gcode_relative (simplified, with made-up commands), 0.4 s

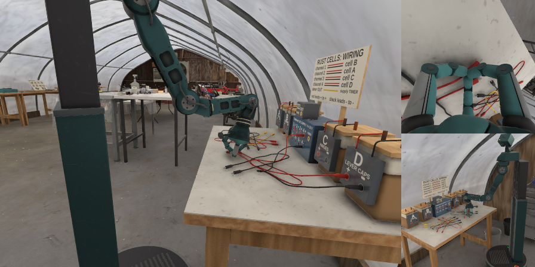R 453 -44 15, 9 45 -89, 60 68 41, 2, tips 0 -10 136, 6 3 133, -10 6 136. Base. Camera -135 -694 327, 52 81 -25, 84 -54 2

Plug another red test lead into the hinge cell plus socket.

G91 G1 X0.5 Y0.3 Z30.0 A0.5 B-9.5 C2.2 S0.0
M100 (thumb) 0.0 1.4 0.2
M100 (index) -1.0 -0.7 -0.2
M100 (middle) 0.9 -0.5 -0.1
